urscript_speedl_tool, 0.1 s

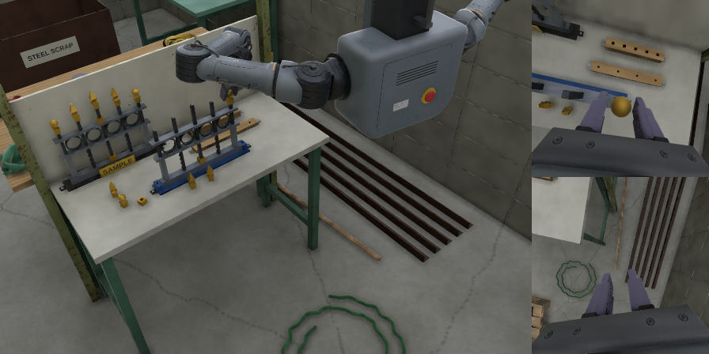R 428 885 1793, -22 97 13, 51 0 86, 27. L -189 977 1593, -29 89 36, 77 -1 64, 43. Base. Camera 1260, -3 66 75, 100 5 0

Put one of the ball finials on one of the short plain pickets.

speedl(in_tool([0.000, 0.000, 0.000, 0.00, 0.00, 0.00]), a=5) # right
rq_move(183) # right
speedl(in_tool([0.000, 0.000, 0.000, 0.00, 0.00, 0.00]), a=5) # left
rq_move(134) # left
set_base([0.000, 0.000, 0.00])
